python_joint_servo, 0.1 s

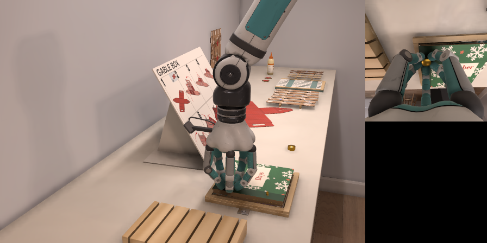R joints -3 68 82 0 30 157, 639 33 844, 0 0 -100, -89 -46 0, 20, tips 0 -18 147, 18 -6 147, 8 16 147, -10 14 147, -16 -6 147. Torso joints 866. Camera 519 776 1244, 28 -90 -32, -96 -29 -2
arm.servo_j([-0.057, 1.191, 1.429, -0.007, 0.521, 2.732])
arm.gripper.move(0.020)
arm.move_thumb(0.000, -0.018, 0.147)
arm.move_index(0.018, -0.006, 0.147)
arm.move_middle(0.008, 0.016, 0.147)
arm.move_ring(-0.010, 0.014, 0.147)
arm.move_little(-0.016, -0.006, 0.147)
torso.move(0.866)

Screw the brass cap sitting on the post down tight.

arm.servo_j([-0.058, 1.191, 1.429, -0.009, 0.519, 2.273])
arm.gripper.move(0.022)
arm.move_thumb(0.000, -0.020, 0.146)
arm.move_index(0.019, -0.006, 0.146)
arm.move_middle(0.010, 0.016, 0.146)
arm.move_ring(-0.011, 0.015, 0.146)
arm.move_little(-0.018, -0.006, 0.146)
